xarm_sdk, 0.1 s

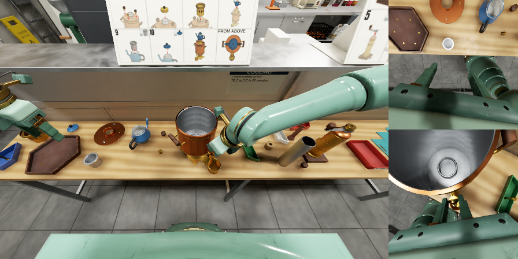R 404 -76 176, 30 24 -92, 65 -76 1, 24. L 379 448 284, 0 0 -100, -20 -98 0, 74. Base. Head 0 52. Camera 148 0 601, 62 0 -78, 0 -100 0
right.set_servo_cartesian([403.6, -76.3, 175.5, 179.3, -22.8, 40.6])
right.set_gripper_position(189)
left.set_servo_cartesian([379.3, 448.2, 283.7, 179.7, 0.2, -11.5])
left.set_gripper_position(572)
base.move(0.0, 0.0, 0.0)
head.move(-0.1, 51.6)

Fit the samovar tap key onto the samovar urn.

right.set_servo_cartesian([399.3, -77.4, 167.4, 179.4, -24.2, 40.5])
right.set_gripper_position(0)
left.set_servo_cartesian([379.3, 448.0, 283.8, 179.7, 0.2, -11.5])
base.move(0.0, -0.1, 0.0)
